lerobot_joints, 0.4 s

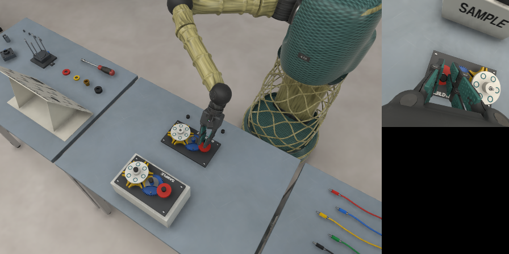R joints 103 40 73 108 71 65 65, 818 -103 95, 46 7 -88, 15 -99 0, 16. Torso joints 562. Camera 1325 259 1173, -41 -35 -84, -65 76 0
{"j1.pos": 102.7, "j2.pos": 40.3, "j3.pos": 72.7, "j4.pos": 107.7, "j5.pos": 71.0, "j6.pos": 64.7, "j7.pos": 64.6, "grip.pos": 15, "t1.pos": 562.0}

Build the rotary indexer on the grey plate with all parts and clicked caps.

{"j1.pos": 102.0, "j2.pos": 39.9, "j3.pos": 72.3, "j4.pos": 106.6, "j5.pos": 70.7, "j6.pos": 64.0, "j7.pos": 64.4, "grip.pos": 0, "t1.pos": 562.0}
